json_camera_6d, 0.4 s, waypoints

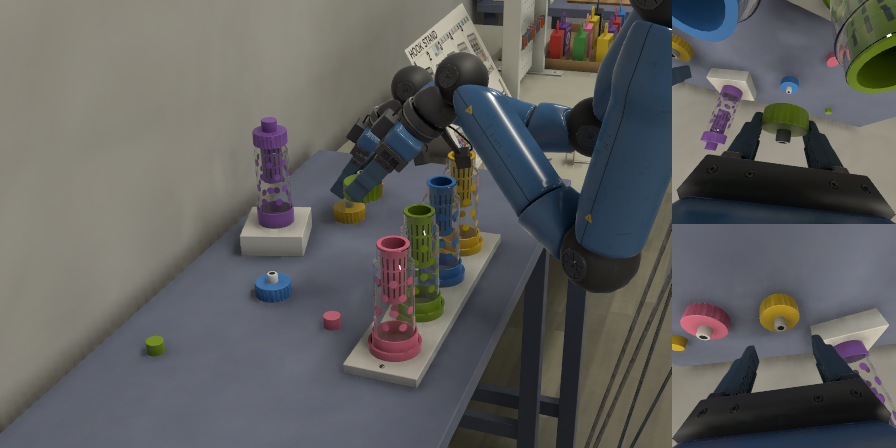R 18 -80 1793, -51 70 50, -26 43 -86, 75. L 38 -64 1470, -62 62 48, -24 44 -87, 57. Base. Camera 793, -4 -90 -44
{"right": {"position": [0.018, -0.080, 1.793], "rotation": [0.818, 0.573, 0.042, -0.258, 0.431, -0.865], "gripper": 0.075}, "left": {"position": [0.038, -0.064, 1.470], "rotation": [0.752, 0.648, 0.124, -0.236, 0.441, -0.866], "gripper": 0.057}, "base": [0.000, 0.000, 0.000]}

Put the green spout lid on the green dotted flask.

{"right": {"position": [0.018, -0.080, 1.793], "rotation": [0.818, 0.573, 0.042, -0.258, 0.432, -0.864], "gripper": 0.075}, "left": {"position": [0.101, -0.065, 1.410], "rotation": [0.765, 0.622, 0.166, -0.167, 0.441, -0.882], "gripper": 0.047}, "base": [0.000, 0.000, 0.000]}
